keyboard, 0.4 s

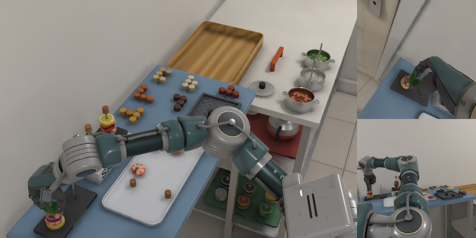R -298 875 710, -1 100 1, -91 -1 42, 29, tips 16 23 125, 23 67 126, 7 67 125, -10 42 57, -22 41 52. Base. Camera 957, 0 65 76, 100 0 0

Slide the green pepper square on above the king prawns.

> thumb -1 -8 1 index 1 5 1 middle 0 2 1
